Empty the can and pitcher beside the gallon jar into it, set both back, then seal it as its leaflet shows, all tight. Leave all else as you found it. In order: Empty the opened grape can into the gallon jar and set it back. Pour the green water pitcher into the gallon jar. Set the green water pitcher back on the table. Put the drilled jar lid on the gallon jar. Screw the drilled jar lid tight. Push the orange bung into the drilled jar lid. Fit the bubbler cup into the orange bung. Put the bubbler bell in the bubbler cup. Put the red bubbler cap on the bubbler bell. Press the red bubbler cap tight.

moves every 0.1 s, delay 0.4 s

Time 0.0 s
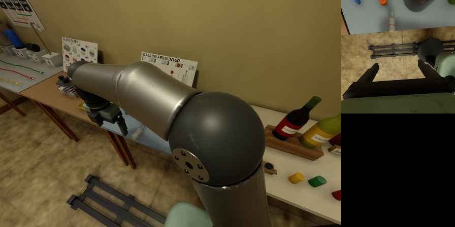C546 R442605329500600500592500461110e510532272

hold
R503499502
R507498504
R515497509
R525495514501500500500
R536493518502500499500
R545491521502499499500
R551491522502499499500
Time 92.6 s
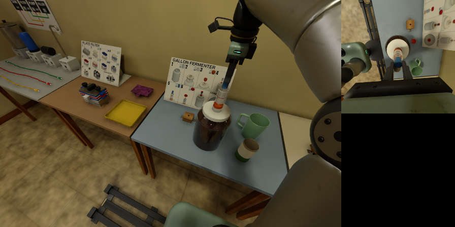C546 R549566354500600500542500591020e546524265

R500506500
hold
hold
hold
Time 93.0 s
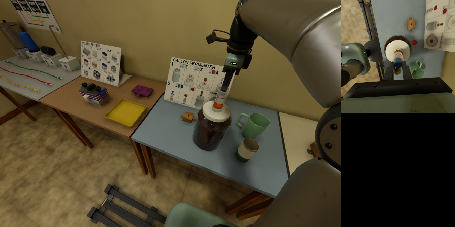C546 R549574354500600500541500591020e546523264

R500500500500500500516
hold
hold
hold
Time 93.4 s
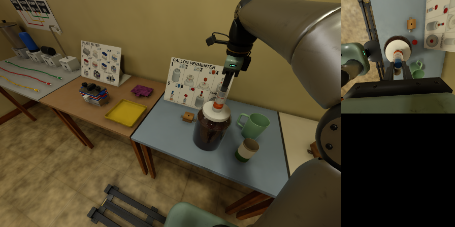C546 R549574354500600500541500591020e546523263

hold
hold
R500495500
R501490501
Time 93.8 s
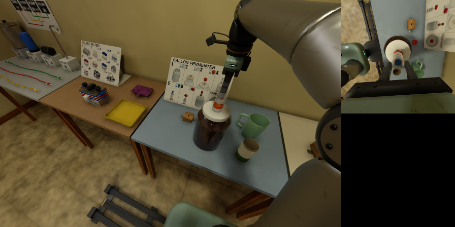C546 R549575354500600500541500591036e546523263

R503488509500499501500
R506488517500497503500
R509490525500496504500
R510493529500495504533
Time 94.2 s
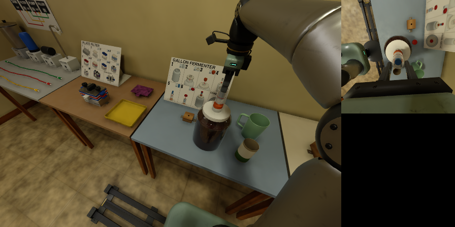C546 R549573354500600500541500591036e546523263

R511505532501494505500
R511517533501493506500
R511531533501491507500
R510543533501490508500
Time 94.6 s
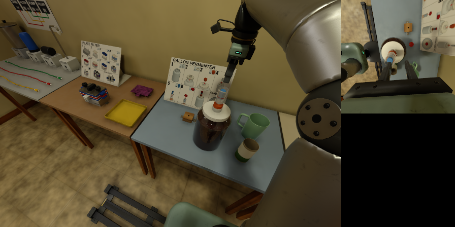C546 R552568362495600500537501593036e548526272

R510549529501489509500
R510552526501488510500e515522528
R509554522501488510500
R508556518501488510500
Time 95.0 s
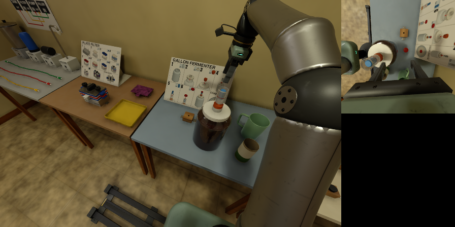C546 R557578377486599500525504597069e553533287

R508557512501488510500
R508557508502488510500
R507558503502488510500
R507558498501489509500
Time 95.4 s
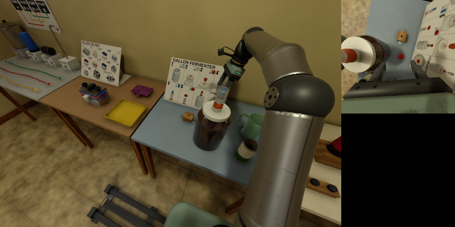C546 R561601388471596496506505600069e560543300

R506555496501491508500
R505550496501492507500
R502541496500494505500
R499532497500496503500
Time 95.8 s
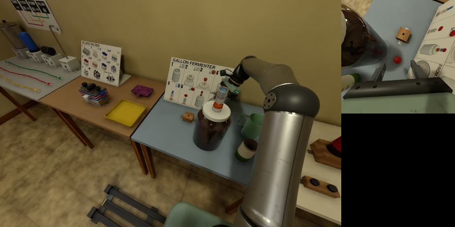C546 R564627390458590491486503599069e569554308

R497521498
R496512498
R496505499
hold
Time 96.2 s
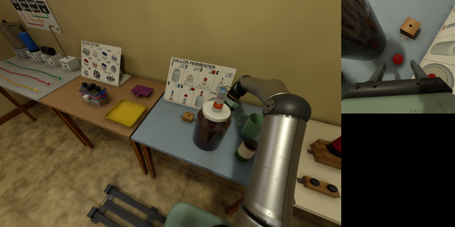C546 R566648389450586487475501597069e577565313

hold
R500500500
hold
hold
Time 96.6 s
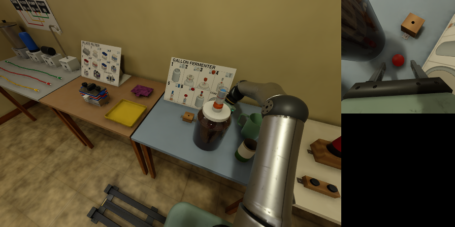C546 R564653388450586487474500597069e577567315

R498503499500500500494e496500502
R496507499
R493513498
R491516498
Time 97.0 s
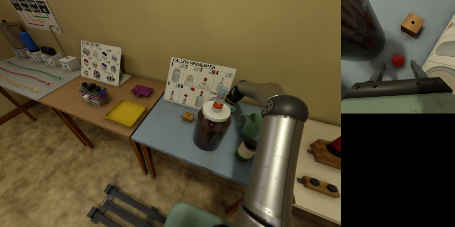C546 R564653388450586487474500597069e577567315

R491514498
R495509499
R498504499
hold
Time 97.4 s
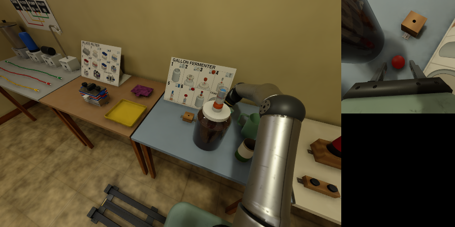C546 R562657387450586487474500597063e576567315

hold
R500500500500500500460
R500500500500500500460
R500500500500500500460
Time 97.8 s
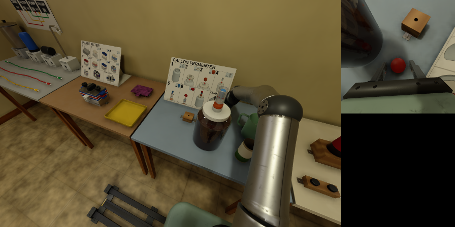C546 R560660387450586487474500597063e575568316

R500500500500500500490
R500500500500500500490
R500500500500500500490
hold
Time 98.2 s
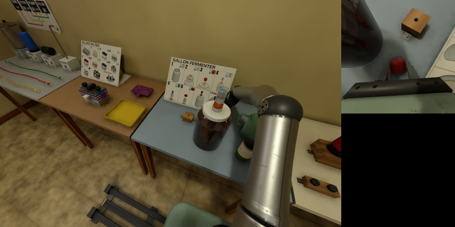C546 R560660387450586487474500597040e575568316

hold
hold
hold
R500495500
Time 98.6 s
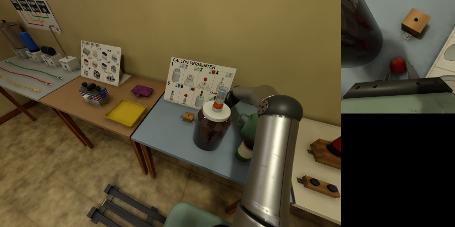C546 R560660387450586487474500597040e575568316

R500488500
R500477499500501500500
R499466499500503500500
R498454498500505500500
